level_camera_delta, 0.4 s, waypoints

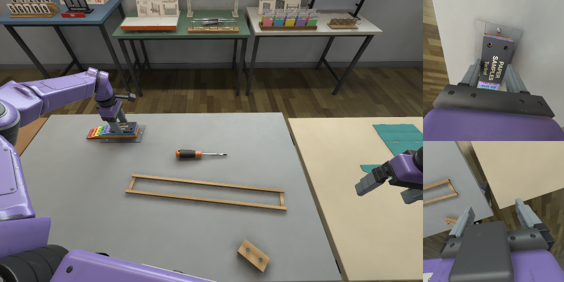R 416 429 180, 0 100 0, 98 0 -19, 94. L -379 572 534, 0 100 0, 1 0 -100, 54. Base. Camera 1448, 0 79 62, 100 0 0

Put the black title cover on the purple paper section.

R500500500 L500505500500500500490
